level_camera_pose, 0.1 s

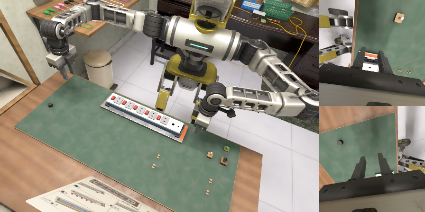R -334 596 620, 0 100 0, 41 0 91, 32. L 230 640 410, -1 100 0, -41 0 -91, 32. Base. Camera 728, 8 78 62, 99 -11 0
R416649405500600500541500591032 L557660352499600500459500409032 B500500500

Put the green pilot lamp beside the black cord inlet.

L569660348500600500459500409032
